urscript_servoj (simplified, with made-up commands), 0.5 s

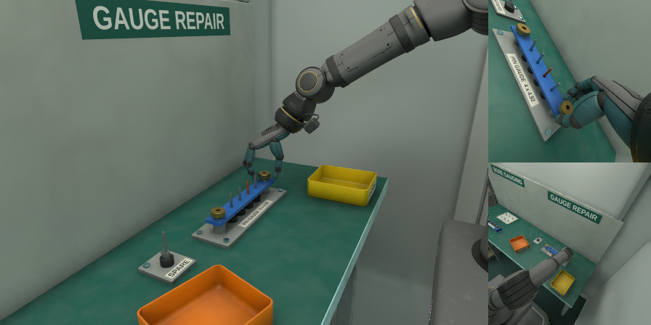R joints 65 36 57 106 -11 25 -36, 524 -74 854, -1 0 -100, 92 39 -1, 30, tips 12 18 105, 20 60 105, 5 60 105. Torso joints 461. Base. Camera 199 552 1142, 48 -80 -35, -86 -51 -3
servoj([1.1349, 0.6199, 0.9904, 1.8485, -0.1882, 0.4367, -0.6228])
rq_move(160)
set_thumb([0.012, 0.018, 0.105])
set_index([0.020, 0.060, 0.105])
set_middle([0.005, 0.060, 0.105])
set_torso([0.461])
set_base([0.000, 0.000, 0.0000])

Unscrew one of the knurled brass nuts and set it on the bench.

servoj([0.1316, 0.3033, 0.0249, 1.9814, -0.7294, 0.3277, 0.9861])
set_thumb([0.013, 0.017, 0.105])
set_index([0.020, 0.059, 0.105])
set_base([0.000, 0.000, -0.0002])
